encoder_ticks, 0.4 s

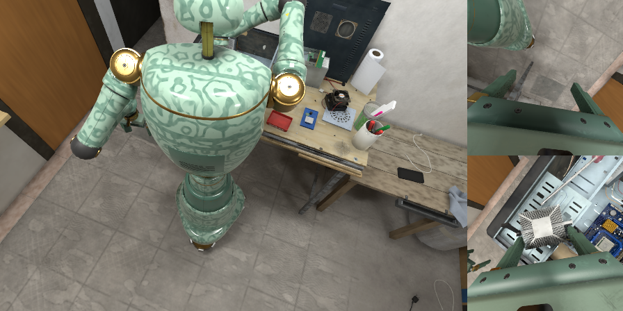R joints 116 1 -122 111 -125 52 69, 401 75 1090, 37 29 -88, 63 -78 1, 86. L joints -48 26 13 126 56 -92 32, 116 371 834, -1 -1 -100, 1 100 -1, 110. Torso joints 450. Base. Camera -550 -116 1934, 49 0 -87, 14 -99 8
3370,2058,655,3309,629,2637,2835,86,1505,2347,2197,3478,2682,1000,2415,110,450,0,0,2048

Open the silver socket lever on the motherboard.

3421,2119,662,3352,718,2662,2817,57,1506,2348,2197,3477,2682,1000,2415,110,451,0,0,2048
